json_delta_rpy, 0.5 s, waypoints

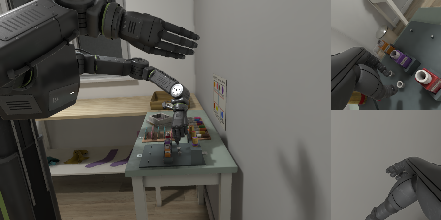R 522 -240 435, 72 66 -20, 60 -74 -29, 81, tips 13 -10 103, 18 89 104, 3 90 105, -11 90 102, -24 88 86. L 518 82 52, 8 -2 -100, 22 98 0, 12, tips 13 -22 105, 13 -56 105, 5 -37 62, -8 -34 55, -18 -33 50. Base. Camera 508 -695 398, -4 96 -27, 100 3 -6

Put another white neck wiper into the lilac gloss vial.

{"right": {"position": {"x": -0.4, "y": 0.1, "z": -0.1}, "rotation": {"roll": 0.0, "pitch": -0.1, "yaw": 0.0}}, "left": {"position": {"x": 0.1, "y": 0.5, "z": -34.5}, "rotation": {"roll": -0.1, "pitch": -1.0, "yaw": -3.1}, "grip": 0.15, "thumb": {"thumb_x": 0.1, "thumb_y": 0.2, "thumb_z": 0.0}, "index": {"index_x": -0.6, "index_y": 0.1, "index_z": 0.0}, "middle": {"middle_x": 0.0, "middle_y": 0.1, "middle_z": 0.0}, "ring": {"ring_x": 0.0, "ring_y": 0.0, "ring_z": 0.1}, "little": {"little_x": 0.3, "little_y": -0.1, "little_z": -0.6}}, "base": {"forward": -0.1, "left": 0.2, "turn_left": 0.0}}
